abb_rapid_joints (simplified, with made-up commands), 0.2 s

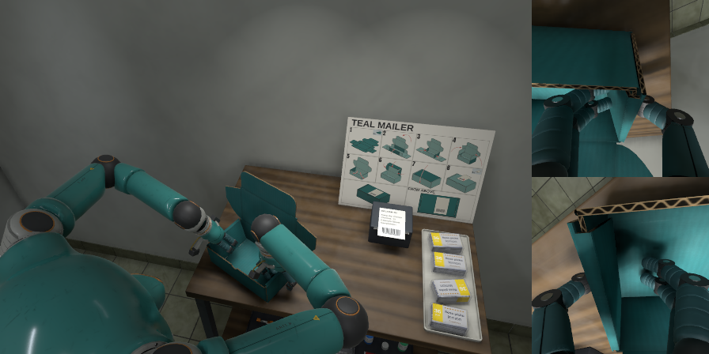R joints 85 44 -70 103 69 -87 -12, 479 -88 822, 13 -3 -99, 3 100 -3, 52, tips 0 -35 145, 12 35 146, -12 34 147. L joints 79 53 -71 124 46 -88 -1, 470 118 839, 45 2 -89, -1 100 2, 17, tips 0 16 143, 12 -20 145, -12 -17 145. Torso joints 444. Base. Camera -24 -545 1791, 55 52 -65, 66 -75 -6
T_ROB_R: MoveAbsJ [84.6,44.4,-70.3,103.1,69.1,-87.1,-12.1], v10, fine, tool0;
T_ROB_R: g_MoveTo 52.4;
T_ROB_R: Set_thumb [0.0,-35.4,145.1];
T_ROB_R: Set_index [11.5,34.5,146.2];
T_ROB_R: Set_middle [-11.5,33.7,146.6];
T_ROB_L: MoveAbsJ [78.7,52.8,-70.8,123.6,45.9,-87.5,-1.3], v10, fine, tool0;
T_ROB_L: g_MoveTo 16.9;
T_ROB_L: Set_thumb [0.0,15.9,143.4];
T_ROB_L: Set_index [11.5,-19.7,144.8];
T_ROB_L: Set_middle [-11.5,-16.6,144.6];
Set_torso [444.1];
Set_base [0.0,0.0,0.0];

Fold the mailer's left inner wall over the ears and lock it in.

T_ROB_R: MoveAbsJ [84.5,43.3,-71.6,102.4,67.7,-87.3,-11.4], v50, fine, tool0;
T_ROB_R: g_MoveTo 64.2;
T_ROB_R: Set_thumb [0.0,-35.5,145.1];
T_ROB_R: Set_index [11.5,57.9,148.1];
T_ROB_R: Set_middle [-11.5,33.1,146.8];
T_ROB_L: MoveAbsJ [78.4,52.8,-71.2,123.3,45.8,-87.4,-1.5], v50, fine, tool0;
T_ROB_L: g_MoveTo 2.3;
T_ROB_L: Set_thumb [0.0,-1.3,136.1];
T_ROB_L: Set_index [11.5,-5.2,140.6];
T_ROB_L: Set_middle [-11.5,-5.4,140.1];
Set_torso [442.8];
Set_base [-0.1,-0.1,0.0];
